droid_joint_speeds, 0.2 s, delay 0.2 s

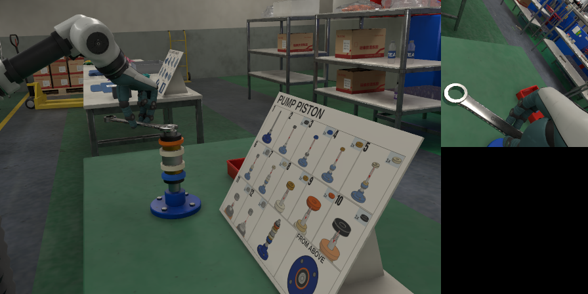R joints 23 35 93 51 -81 -25, 527 -380 1001, 3 -1 -100, 87 49 2, 14, tips 15 32 124, 23 61 125, 7 61 125, -10 42 56, -22 41 51. Torso joints 444. Base. Camera 333 -1316 1209, 38 88 -29, 91 -40 -4

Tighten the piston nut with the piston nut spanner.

[0.00, -0.01, -0.01, -0.01, 0.02, 0.03, 1.00, 0.000, 0.000, 0.000, 0.000, 0.000, 0.000, 0.000, 0.000, 0.000, 0.000, 0.000, 0.000, 0.000, 0.000, 0.000, 0.000, 0.000, 0.000, 0.00]
